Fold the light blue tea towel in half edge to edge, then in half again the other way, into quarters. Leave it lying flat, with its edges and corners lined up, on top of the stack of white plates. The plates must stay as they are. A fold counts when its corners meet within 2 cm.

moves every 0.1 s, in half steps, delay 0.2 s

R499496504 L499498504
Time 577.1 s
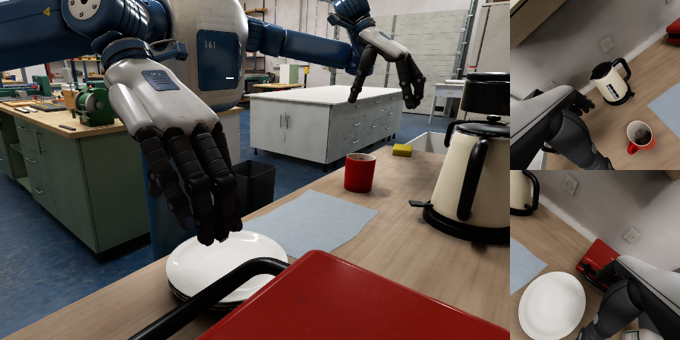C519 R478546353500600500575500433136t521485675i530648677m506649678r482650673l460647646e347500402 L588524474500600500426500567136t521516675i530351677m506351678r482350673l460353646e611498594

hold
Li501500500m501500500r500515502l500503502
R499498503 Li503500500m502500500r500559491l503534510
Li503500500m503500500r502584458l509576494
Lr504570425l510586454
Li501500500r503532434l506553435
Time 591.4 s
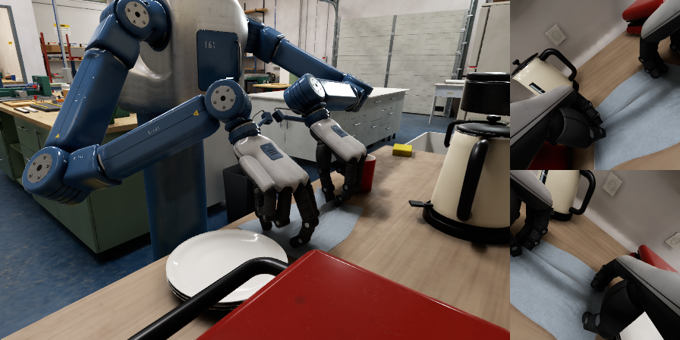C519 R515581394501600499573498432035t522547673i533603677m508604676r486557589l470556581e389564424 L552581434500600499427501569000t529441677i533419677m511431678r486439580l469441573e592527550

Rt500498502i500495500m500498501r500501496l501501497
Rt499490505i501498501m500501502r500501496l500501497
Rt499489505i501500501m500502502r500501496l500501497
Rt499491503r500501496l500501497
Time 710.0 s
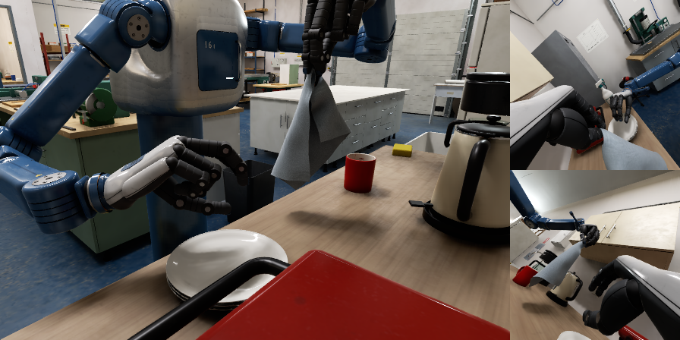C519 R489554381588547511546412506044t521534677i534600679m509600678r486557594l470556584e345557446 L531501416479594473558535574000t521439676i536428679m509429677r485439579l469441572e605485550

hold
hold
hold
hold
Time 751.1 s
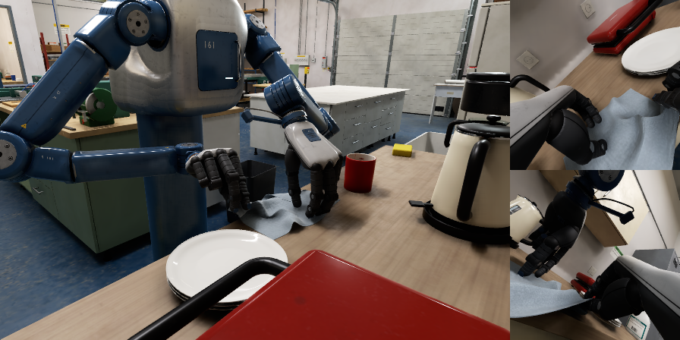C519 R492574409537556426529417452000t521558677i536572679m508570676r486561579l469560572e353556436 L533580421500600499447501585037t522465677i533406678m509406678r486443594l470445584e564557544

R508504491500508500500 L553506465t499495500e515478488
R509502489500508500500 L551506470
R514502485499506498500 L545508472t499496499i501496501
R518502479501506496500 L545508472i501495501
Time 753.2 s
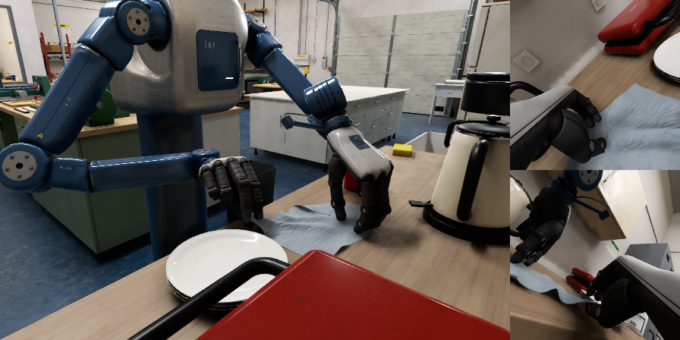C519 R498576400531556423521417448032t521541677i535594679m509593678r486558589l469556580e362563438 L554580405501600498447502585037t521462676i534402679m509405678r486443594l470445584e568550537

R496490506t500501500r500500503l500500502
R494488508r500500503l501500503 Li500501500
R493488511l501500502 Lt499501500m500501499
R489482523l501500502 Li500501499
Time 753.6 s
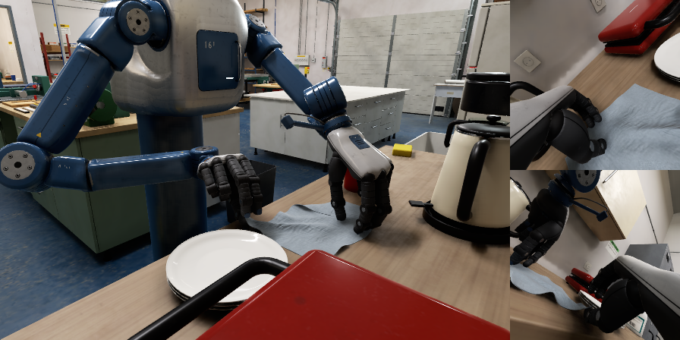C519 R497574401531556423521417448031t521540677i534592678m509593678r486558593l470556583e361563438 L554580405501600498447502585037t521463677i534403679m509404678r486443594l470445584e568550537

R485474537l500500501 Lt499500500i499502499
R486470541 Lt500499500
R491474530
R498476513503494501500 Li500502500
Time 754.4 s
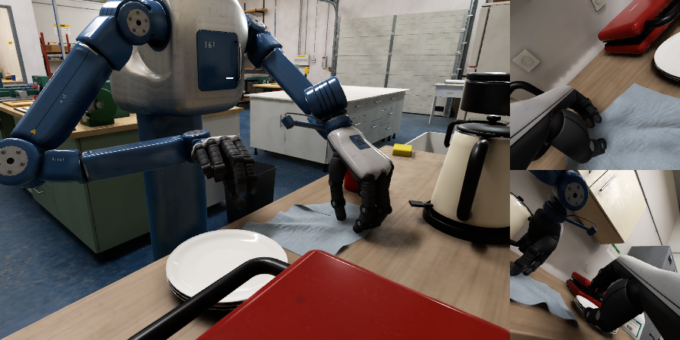C519 R496566407537562431529421445031t521540677i534592678m509593678r486558594l470556584e356557434 L554580405500600499447501585035t521462677i534405678m509406677r486443594l470445584e568550537

R513480483518468511500
R515482482519468512500
R516482480518468515500
R516484480518468515500 Li500501499
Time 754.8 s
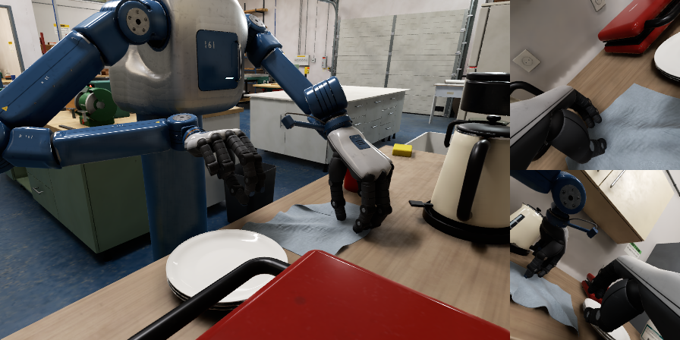C519 R499563404544574449549433444031t521540677i534592678m509593678r486558594l470556585e350539420 L554580405500600499447501585035t521462677i534406678m509406677r486443594l470445584e568550537

R516486480518468515500
R520488478516470516500
R522490478515470518500 Li500499500
R524492477515470520500 Lt501500500
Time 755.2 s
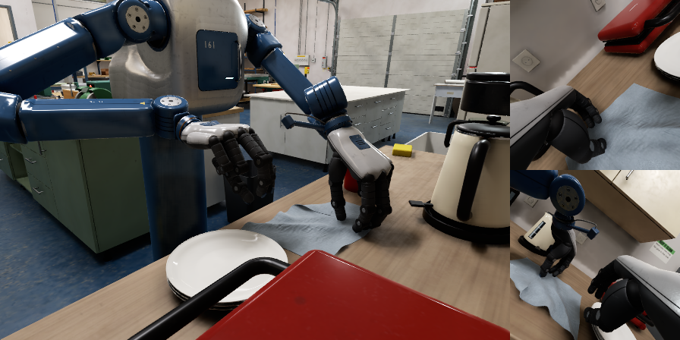C519 R503562400543584467568446450031t521540677i534592678m509593678r486558594l470556585e347518409 L554580405500600499447501585034t521462677i534406677m509406677r486443594l470445584e568550537

R526494476515470520500 Li500499501
R529498475513470521500
R531500474512472521500
R536502475512472521500
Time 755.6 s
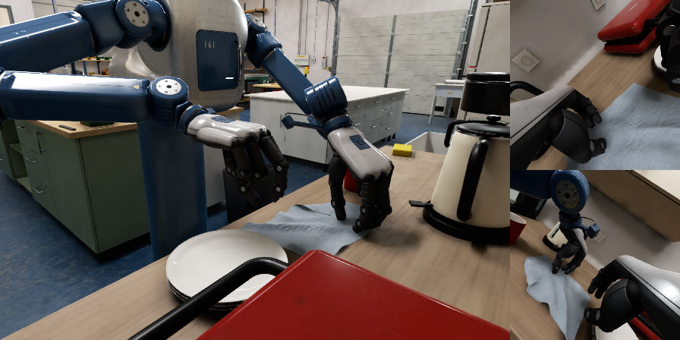C519 R508563396533593484585463462031t521540677i534592678m509593678r486558594l470556585e351507401 L554580405500600499447501585034t521462677i533406678m509406677r486443594l470445584e568550537

R540506476512472521500
R544508474510472522500
R544512474507474525500
R545514476505474526500 Li500498501
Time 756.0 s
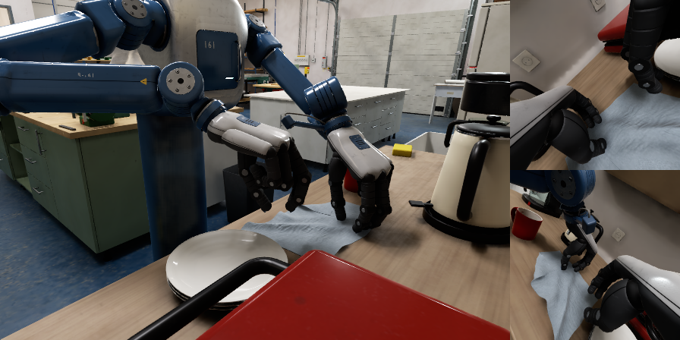C519 R516565391518598496596481479031t521540677i534592678m509593678r486558594l470556585e363508395 L554580405501600499447501585035t521462677i533406678m509406677r486443594l470445584e568550537

R547518477505474526500
R538514483503480520500e583514478 Li501497500
hold
R502496499498498501500
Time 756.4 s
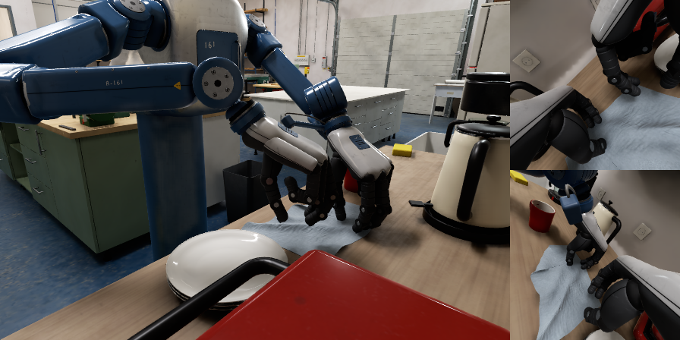C519 R524569386501600501600499494031t521540677i534592678m509593678r486558594l470556585e381512390 L554580405500600499447501585035t521462677i534406678m509406677r486443594l470445584e568550537

hold
R499498503
hold
Li500499501
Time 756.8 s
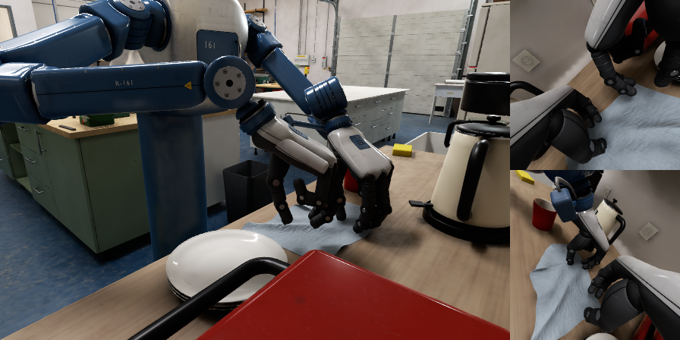C519 R523569386502600500600498495031t521540677i534592678m509593678r486558594l470556585e382512389 L554580406500600499447501585035t522462677i534404678m509406677r486443594l470445584e568550537

R501498502
R501500502
Lt500499499i500499500
hold
hold
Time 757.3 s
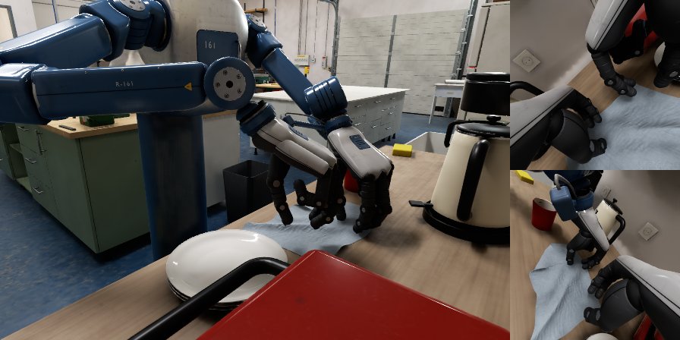C519 R524569386502600500600498495031t521540677i534592678m509593678r486558594l470556585e382512389 L554580405501600498447502585035t521462676i534405678m509406677r486443594l470445584e568550537

Lt499500500m500499500
Lt500496500i499502500m500501500r500500499l500500499
R504500501 Lt501491499i499505499m500504499r500500496l500499497
R523520494501500502500 Lt501487497i499507498m500506498l501499496
R542540488 Lt501490498i500506499m500505499r500500496l501499496
R537546490 Lt500497499i500502500m500501500r500500496l501499496
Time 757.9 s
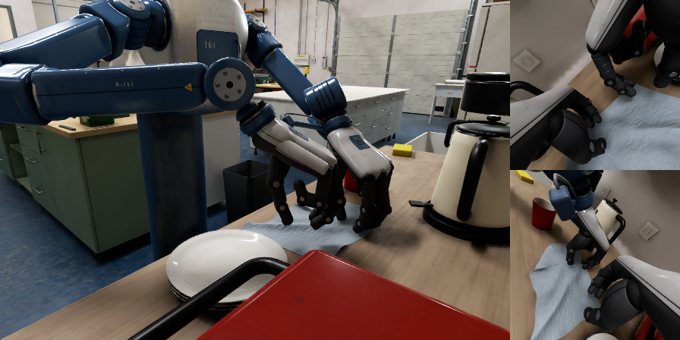C519 R525570385502600500600498495031t521540677i534592678m509593678r486558594l470556585e384513389 L554580405501600498447502585025t522455675i533409677m509409676r486443590l470444582e568550538

R520538495498500501500 Lt500503501i500499501r500500496
R504528501 Lt499504501m500499501r500499496l500499497
R499524503 Lt499505502m500499501l500499497
R499514496 Li501498501r499498499l500500499
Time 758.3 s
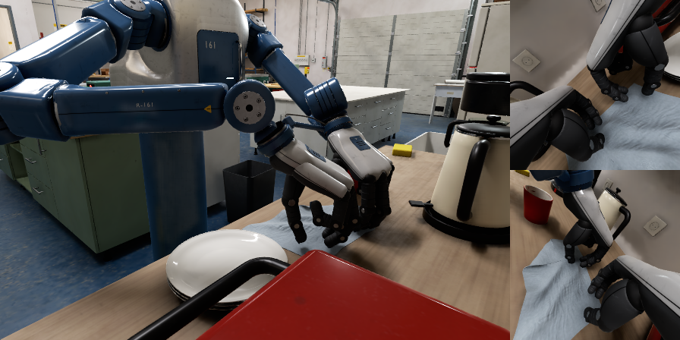C519 R531579383500600501600500495031t521540677i534592678m509593678r486558594l470556585e390518390 L554581405501600498447502585020t522452674i533412676m509410676r486443586l470443578e568550538

R499510490 L499504504r499499501l500501502
R499510490 L501494502t500503501r500499503l501501503
R499510492t499500500 L499484503t500503501r500500504l501501503
L494472508495502498500l501501503
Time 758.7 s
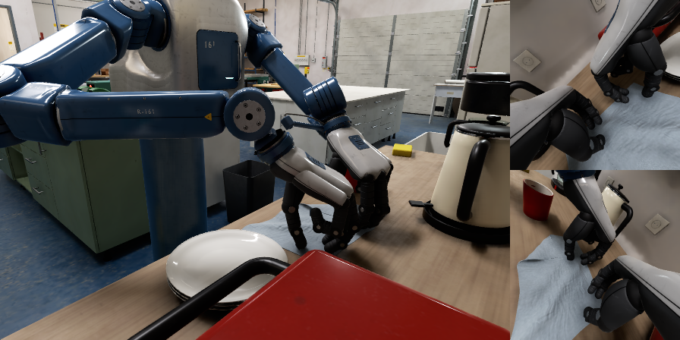C519 R531580382501600500600499495030t522541677i534592678m509592678r486558594l470556585e390518390 L554580406501600498447502585023t522455676i534410677m509410677r486442585l469443577e568550538

Rt498500500 L489466517489504493500t500505501i500496501m500496501r500501506l500501506e515500518
L481474530481508488500r500502504
Ri500500499 L476484540473510484500t500504500i500496500r500500503l500500503
Rt497499500 L471492544469510485500r500500502
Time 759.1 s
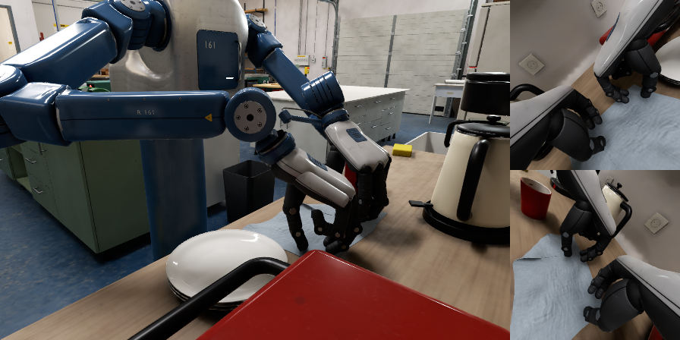C519 R531580381501600500600499495029t523541676i534592678m509592678r486558594l470556585e390518390 L552575407504600493449508586030t521459677i534408678m509408678r486443591l470445583e570551542

L474494541472508486500
L482502527485506493500r500500501
Ri500500501 L489512512495504498500
R497510499 L499522503
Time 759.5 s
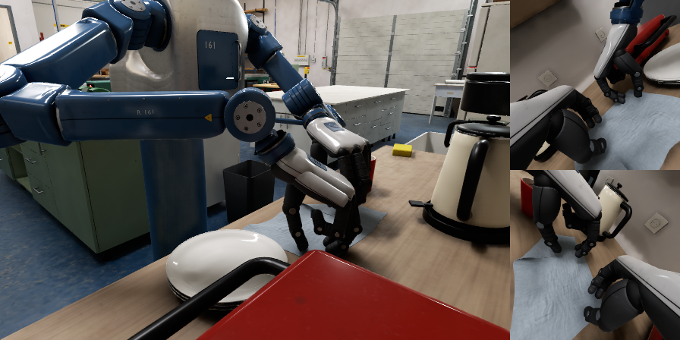C519 R531580382501600500600499495029t522542676i534592677m509592678r486558594l470556585e390518390 L547573415514595473457531585035t521462677i534405678m509406678r486443594l470444584e571558556

Rt497498501 L501526502
Rm501500500 L501516504
hold
Rt497497501 L499500503
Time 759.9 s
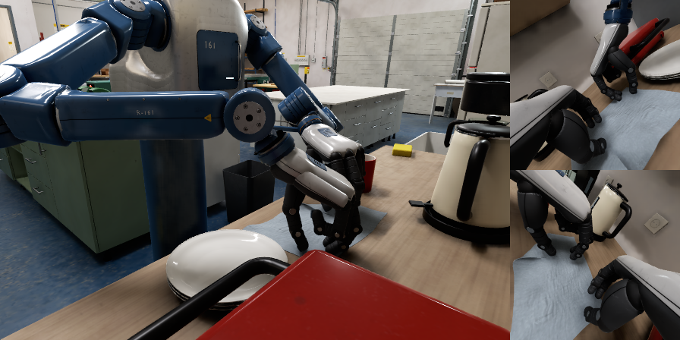C519 R531580381501600500600499495029t522542676i534592678m509592678r486558594l470556585e390518390 L547578415514595472458531585035t521462676i534405678m509406678r486443594l470444584e570559558

Ri500501500 Le503494497
Rm499500500
Rt497496500
hold
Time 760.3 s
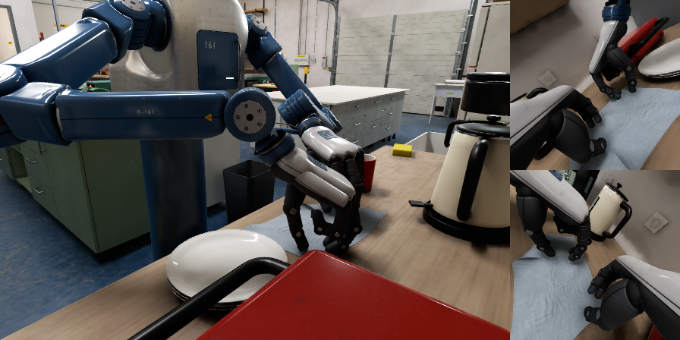C519 R531580381501600500600499494028t522542677i534592678m510592678r486558594l470556585e390518390 L547578415514595472458531585034t521461676i534405678m509406678r486443594l470444584e570559558

L501498502
Rt497496501
L499500504
Ri499501500 L499502511
Rt498495501 L500502517
L499502522t500502501
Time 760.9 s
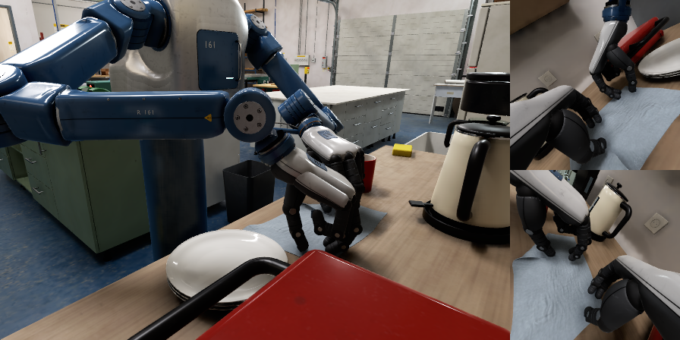C519 R531580381501600500600499495029t521542676i534592678m509592678r486558594l470556585e390518390 L546578415514595472458531585034t521461676i534405678m509406678r486443594l470444584e570559559

L496500527
Ri501500500 L495500534t499503501
L494502538t499504501
L493502541
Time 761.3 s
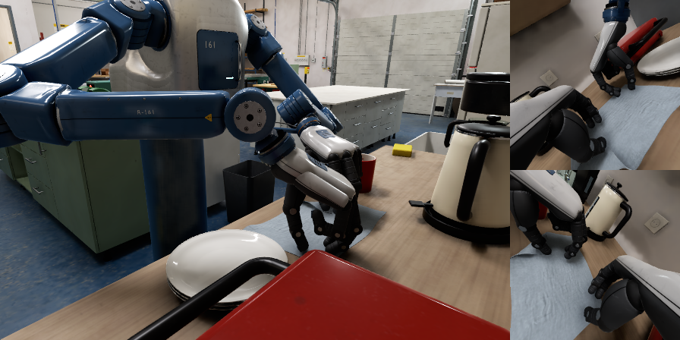C519 R531580381501600500600499495029t521542676i533592678m509592678r486558594l470556585e390518390 L546578421514595472458531585033t522460677i534405678m509406678r486443594l470444584e571560563

Rt498494501 L492500543t499505501
Rm501501500 L492502543e508502529
L493502542t499505500e510500528
L495502540t499506500e507502527
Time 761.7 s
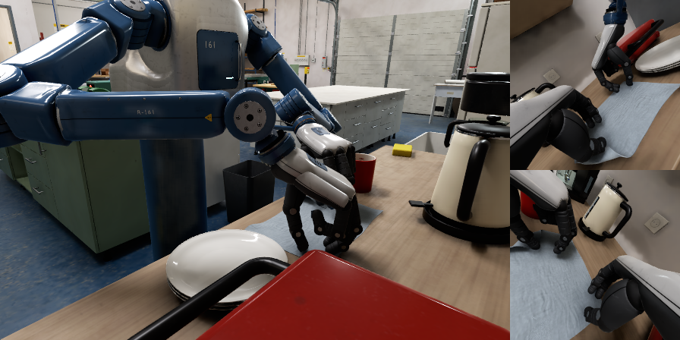C519 R531580381501600500600499495029t521541676i534592678m509592678r486558594l470556585e391518390 L544578429514595472458532585033t522460677i534405678m509406678r486443594l470444584e572561570

Rm500500501 L494500538e505502526
L492498539e505500526
Rm499500501 L494492538
Ri500501501 L495486534
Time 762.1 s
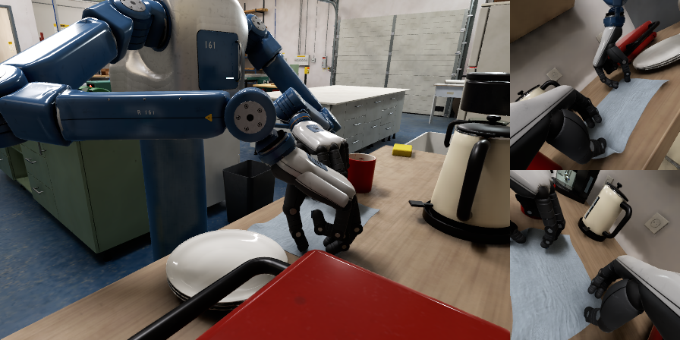C519 R531580381501600500600499495030t521541676i534592678m510592678r486558594l470556585e391518390 L543578436514595472458532585035t521462676i534405678m509406678r486443594l470444584e573562576

R496510501 L497470528
Rt498494501 L495454523t500497500
L497454516
Ri500501500m500501500 L499474509
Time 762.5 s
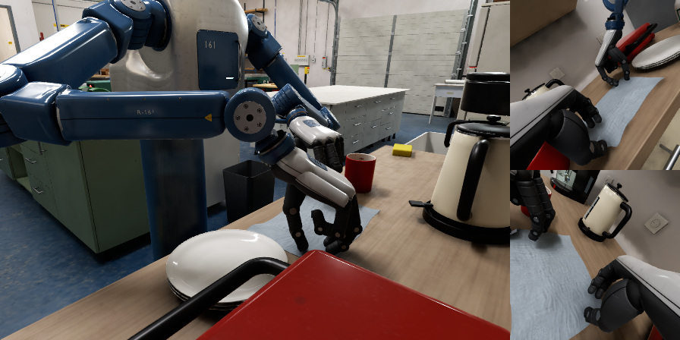C519 R531580381501600500600499495030t521541676i534592678m509592678r486558594l470556585e390518390 L542574442514595472458532585039t521466677i534405678m509406678r486443594l470444584e574561579

Lt500498500
hold
Rm500501500
hold
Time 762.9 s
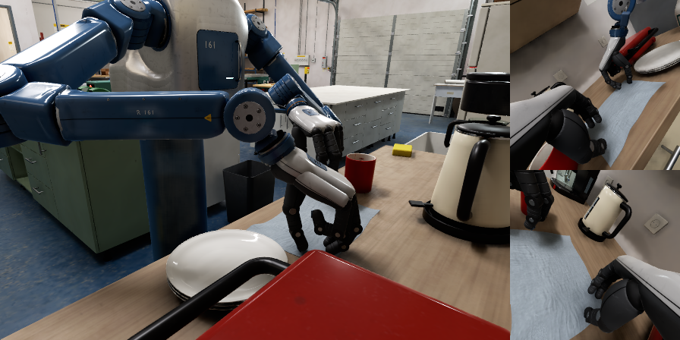C519 R531580381501600500600499495030t521541676i534592678m509592678r486558594l470556585e390518390 L541569444514595472458531585035t521462677i534405678m509406678r486443594l470444584e575560578

Rt499495502
L500500500
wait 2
Rt499494501 L498498501
Ri500499500m500499500
R497508503i500500499m501500500 L502498499501498502500t500502500i500499500m500498500
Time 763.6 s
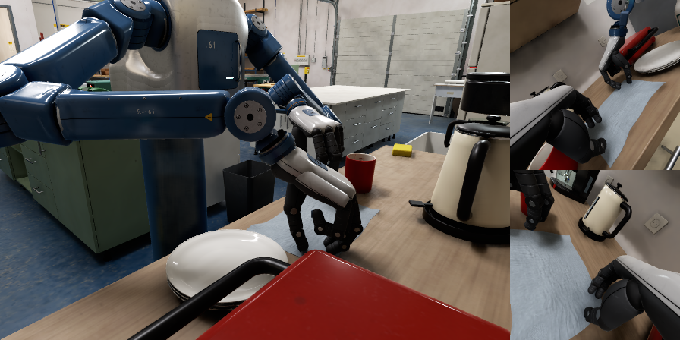C519 R531580381500600500600500495030t521541677i534592678m509593678r486558594l470556585e391518390 L541569443514595472458531585035t521462677i534405678m509406678r486443594l470444584e575560578

R497490503t499489500i500504500m500504500 L514498491506486504500t500505500i500495500m500494500
R496472501t499484500i500508500m500507500 L523496480513476506500t500508500i500492500m500491500e487498439
R496464501499502498500t500486499i500510500m500510500 L524496477515472507500t500508500i500492500m500492500e485494427
R495472504499506498500t501495499i500509500m500509500 L523496480515474507500
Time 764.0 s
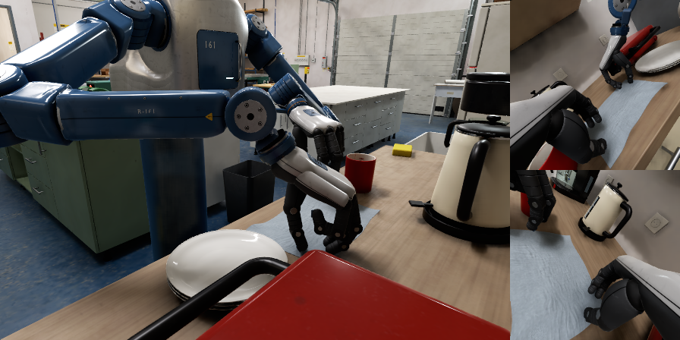C519 R530578381500600500600500495043t520531677i534596678m509596678r486558594l470556585e390517390 L544570441513597477449526582044t521466677i534401678m509400678r486443594l470444584e573561572

R493482511500512500500t501501499i500505500 L521498482513478508500
R491486516500518500500t501503500m500502500 L519498483511480509500
R485490518500526500500 L520500485510480509500
R481492519500532500500 L518502485509482508500
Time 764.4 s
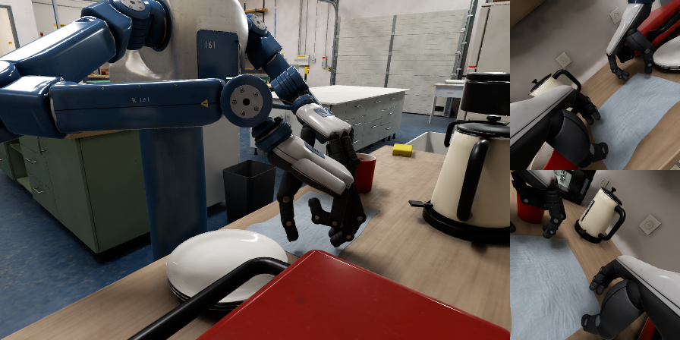C519 R529574382501600500599499488057t521527676i534604678m509605678r486558594l470556585e388516390 L548570438510599488436515576054t521471677i534396678m509396678r486443594l470444584e570560559

R479492520498536501500 L515504488508486506500
R480494522498536501500 L513502489506488504500
R479496524499536503500 L512504492506490504500
R480496522501536502500 L509504495504494505500
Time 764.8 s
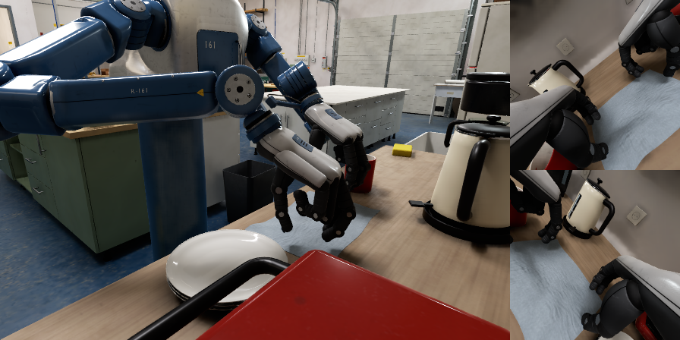C519 R525573385502600500594498465055t521528677i534604678m509605678r486558594l470556585e384517391 L551571435504600495427506568054t521471677i534396678m509396678r486443594l470444584e567559553

R480496522501536502500 L508504497503496503500
R479498520499534503500e513512502 L508504497503496501500
R488498515499520503500
R496498508
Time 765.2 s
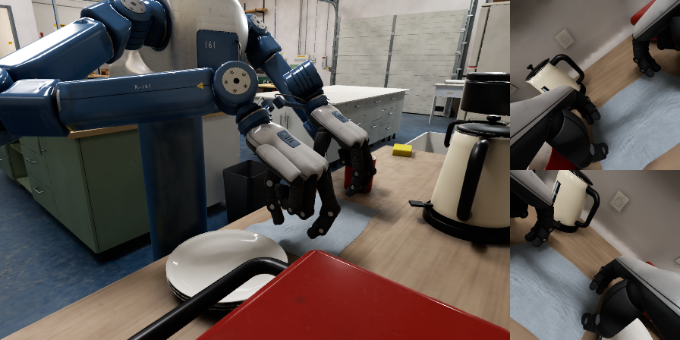C519 R520573390502600500579499439055t521528677i534604678m509605678r486558594l470556585e383520392 L553572433501600499423501564054t521471677i534396678m509396678r486443594l470444584e566559550

hold
hold
hold
Re505522509
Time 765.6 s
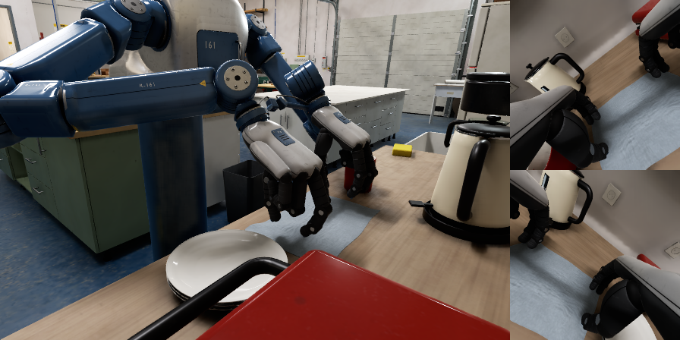C519 R520573390501600500577499437055t521528677i534604678m509605678r486558594l470556585e384520392 L553572433501600499423501564054t521471677i534396678m509396678r486443594l470444584e566559550

Re507544519
Re508554525
Re511554526
Re512556528
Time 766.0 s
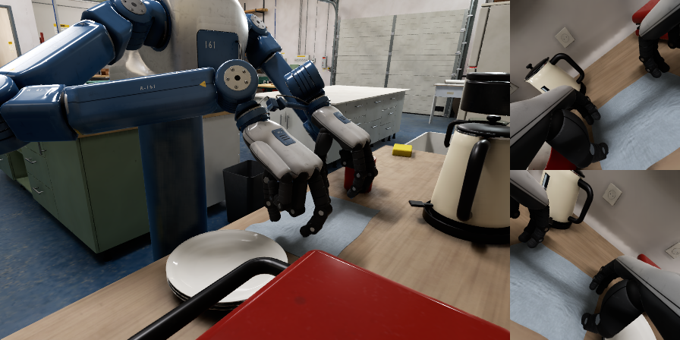C519 R520573390501600500577499437055t521528677i534604678m509605678r486558594l470556585e384526395 L553572433501600499423501564054t521471677i534396678m509396678r486443594l470444584e566559550

Re514558529
Re517560532
Re521560535
R501498504e523560536
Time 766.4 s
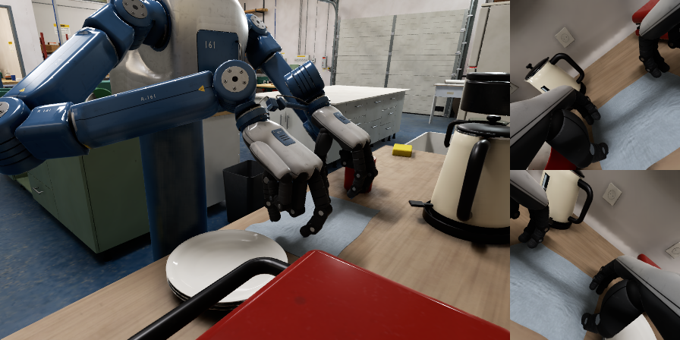C519 R520573390501600500577499437055t521528677i534604678m509605678r486558594l470556585e386538401 L553572433501600499423501564054t521471677i534396678m509396678r486443594l470444584e566559550

Re524558538
Re527558541
Re530558545
Re531554542
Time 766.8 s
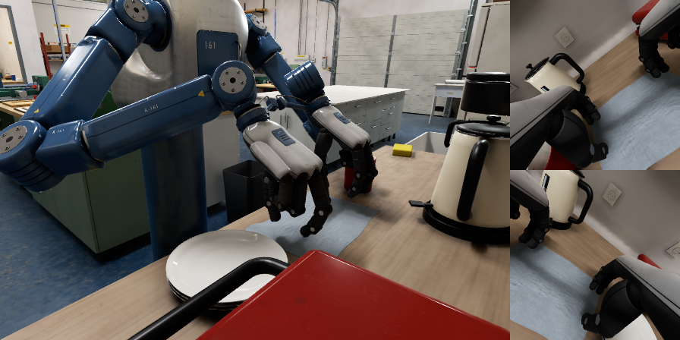C519 R520572390501600500577499437055t521528677i534604678m509605678r486558594l470556585e390550410 L553572433501600499423501564054t521471677i534396678m509396678r486443594l470444584e566559550

hold
hold
hold
hold
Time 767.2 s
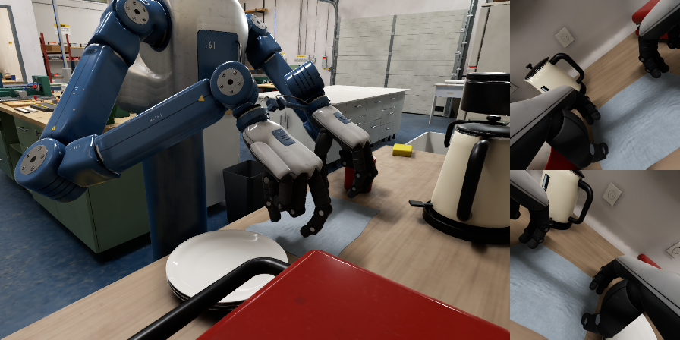C519 R520573390501600500577499437055t521528677i534604678m509605678r486558594l470556585e393557415 L553572433501600499423501564054t521471677i534396678m509396678r486443594l470444584e566559550

R498518505 L499520504
R498538505 L499540504e499510515
R499544504 L499546504
R501532502 L501532504
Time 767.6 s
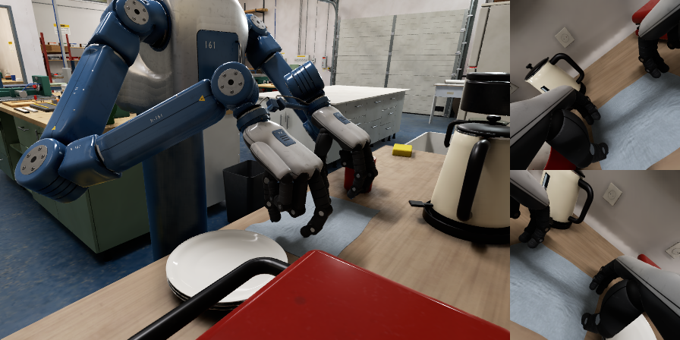C519 R519575390500600500577499437055t521528677i534604678m509605678r486558594l470556585e392558416 L553575433501600499423501564054t521471677i534396678m509396678r486443594l470444584e565560551

R499522503 L499522504
R498516505 L499514504
L501516502
L501516502500500500500
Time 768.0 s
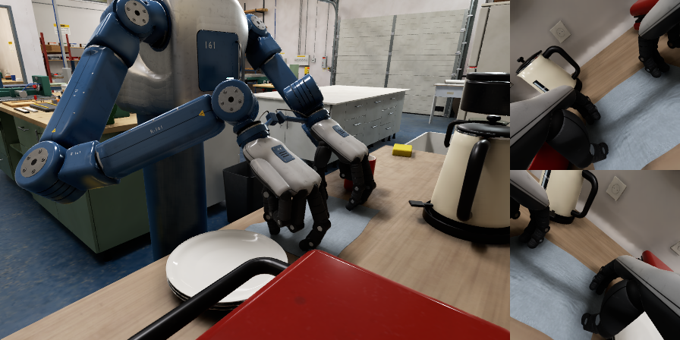C519 R519580390501600499577499437055t521528677i534605678m509605678r486558594l470556585e391559418 L553580433501600499423501564054t521470676i534396678m509395678r486443594l470444584e565561553

Lt501502500
Lm501499500
Rt501502500i500499500m500499500 Lt501498500i500501500m501501500
Rt500505500i500495500m500495500 Lt500494500i500504500m500504500
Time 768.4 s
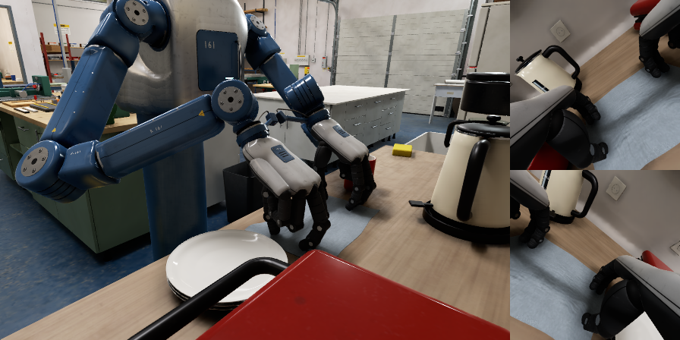C519 R520580390501600499577499437055t521528676i534605678m509604678r486558594l470556585e391559418 L553580433500600499423501564054t521471676i534396678m509396677r486443594l470444584e565561553

Rt500509500i500492500m500492500 Lt500490500i500508500m500508500
Rt500507500i500489500m500490500 Lt501489500i500511500m500511500
Rt501499500i500488500m500489500 Lt501488500i500511500m500511500
Rt501507499i500498500m500498500r500500499 Lt501487500i500504500m500504500
Rt502521496i499493498m499494498r500500496l501500497 Li500504500m500504500
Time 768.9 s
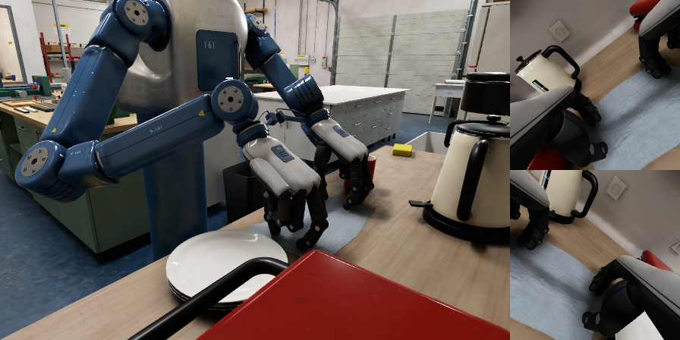C519 R519580390501600500577499437044t521531677i534596678m509596678r486558594l470556585e391559418 L553580433500600499423500564042t520469677i534405678m509405677r486443594l470444584e565562553

Rt503534492i498489496m499490495l501501496 Lt502490498i499503500r500500499
Rt503533491i498487496m499487495r500500496 Lt503477494i499510498m499510497r500500496l501500497
Rt502520494i499489498m500490497r500500496l501501496 Lt504465490i498515496m499515495l501499496
Ri499493499m500494499r500500496 Li498513496r500500496
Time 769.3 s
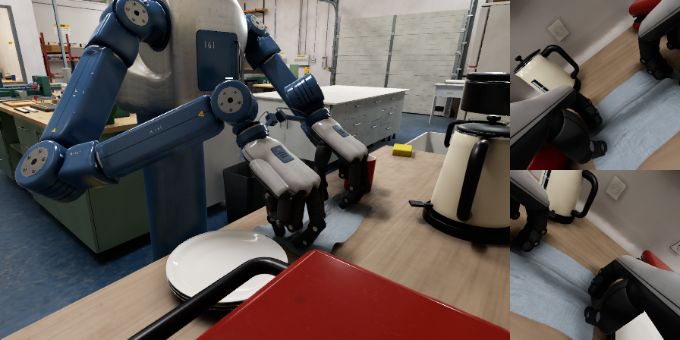C519 R520581390501600499577498437003t523560670i532584674m508583673r486558590l470556581e390559418 L553581433499600499423500564025t521458676i533412677m509413677r486443593l470444584e565562553

Rt501509497i499493499m500494499r500501496l501501497 Lt501488496i499507498r500500496l501499496
Rt501507498i499494499m500495499r500501496l500501497 Lt500497500i500504500m500503500r500500496
R498510505t500502500i500495500m500497500r500501496l500501497 Lt500502501i500502501m500501501r500499496l500499497
Rt499497502i500497501m500499501r500501496l500501497 L499510504t499504502i500501501r500499496l500499497
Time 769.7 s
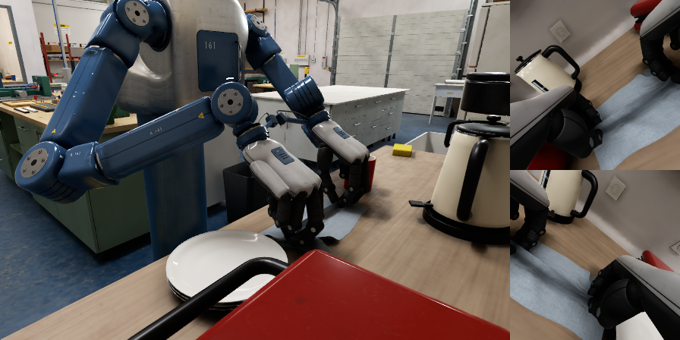C519 R520581390502600499577498437000t523561671i532583675m508580674r486558585l470558577e390559418 L553581433501600498423502564001t523442672i533420675m508420675r486443587l470443578e565562553

Rt499495503i501498501m500500501r499501496l500501497 Lt499505502i500501501m500500501r500499496l500499497
Rt499494503i501500501m500501501r499501497 Lt499506502i501499501r500499496l500499497
Rt499494502m500501501r499502498 Lt499505502r499498498
Rt500495502m500501502r500501501l500500501 Lt499505502i501498501m500499501r499498500l500500501
